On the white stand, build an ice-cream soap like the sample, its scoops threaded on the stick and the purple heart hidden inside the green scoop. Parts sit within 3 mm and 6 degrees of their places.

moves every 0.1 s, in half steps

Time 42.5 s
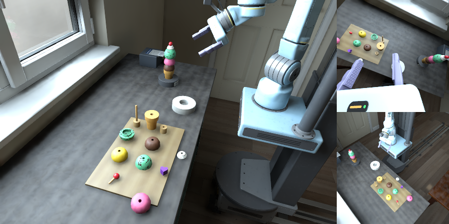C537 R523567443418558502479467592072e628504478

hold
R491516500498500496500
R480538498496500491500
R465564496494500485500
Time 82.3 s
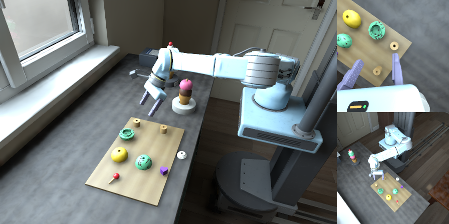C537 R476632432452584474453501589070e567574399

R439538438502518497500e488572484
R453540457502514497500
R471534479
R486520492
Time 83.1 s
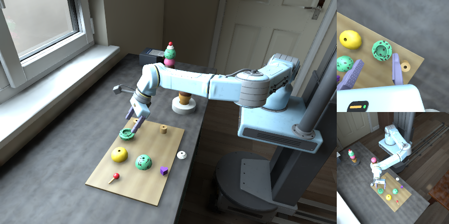C537 R465641422452585480462500593070e564587397

R483534497
R481544496
R485540494500500500494
R491532488e497532498
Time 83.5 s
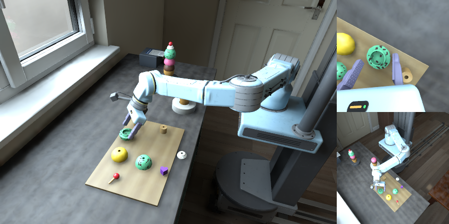C537 R462649421452585480462500593070e561593399

R496522486
R499510490
hold
hold
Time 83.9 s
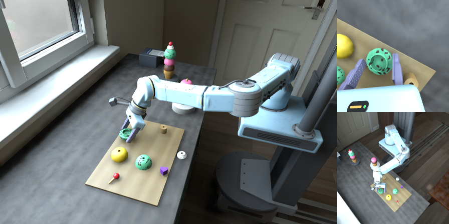C537 R461652419452585480462500593064e561597398

R500498500500500500488
hold
R500500500
hold
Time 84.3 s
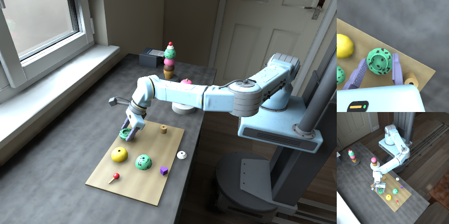C537 R461652419452585480462500593057e561596398

hold
R500500500500500500494
hold
hold
R509478505
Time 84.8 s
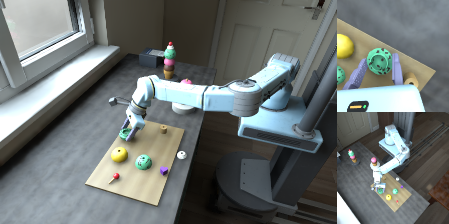C537 R461652419452585480462500593057e561596398

R520456514
R541444525500496500500
R562448537500494500500
R577448546500492500500e538434489
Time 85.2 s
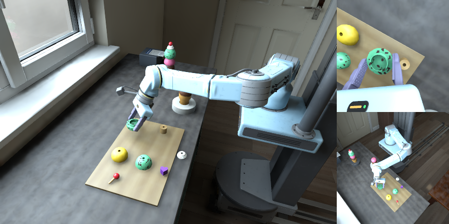C537 R470642424452585479460500592057e566585396

R583450547500492500500
R584450550500492500500
R585450553501492498500
R586450551501492498500
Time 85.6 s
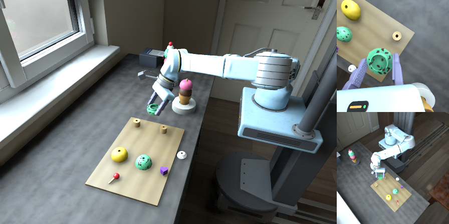C537 R488631435453585476454500589057e574568396

R586450551501492498500e538422519
R586452551501492498500
R585450553500492500500
R586450551500492500500
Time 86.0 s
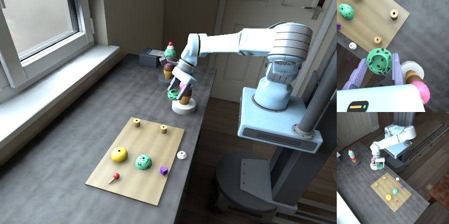C537 R508620446455585473449500586057e583550402

R583454549501492498500
R567462540501494498500
R546474528500496500500
R522486515
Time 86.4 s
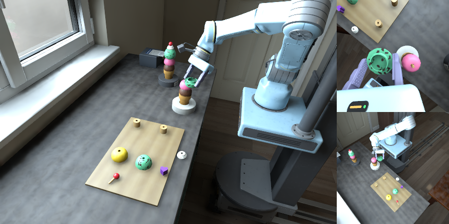C537 R522612454456585471444500583057e591536410

R506496506
R500500500
hold
R498500503
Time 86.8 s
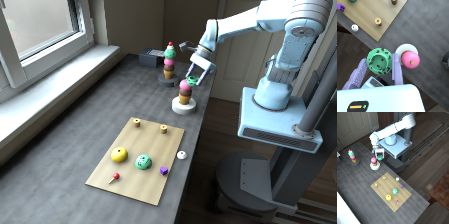C537 R523612455456585471444500583057e592536410

R494500522
R489502544
R484504560
R483506566e443492548
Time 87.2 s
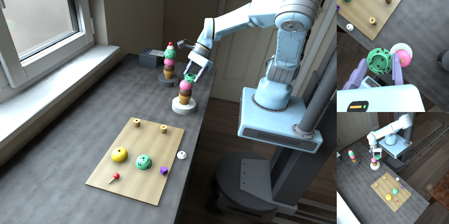C537 R521612463456585471444500583057e585533417

R486510561501500498500e446498543
R489518547e454504536
R493522524e469508519
R497522510e478512506
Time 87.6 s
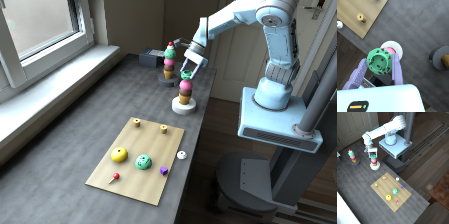C537 R518616473457585471444500583057e575534424

R499518502
R500514500
hold
hold
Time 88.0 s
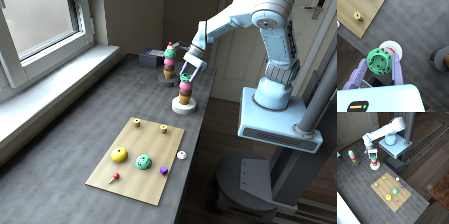C537 R518619473457585471444500583057e573536424

hold
R500500500500500500510
R500500500500500500507
hold
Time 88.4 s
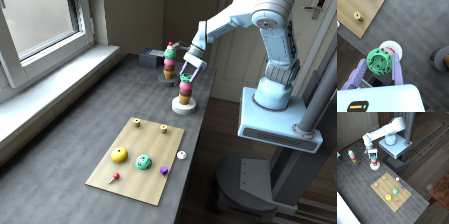C537 R518619473457585471444500583063e573536424

hold
R499500502500500500508
R497498505
R495498509
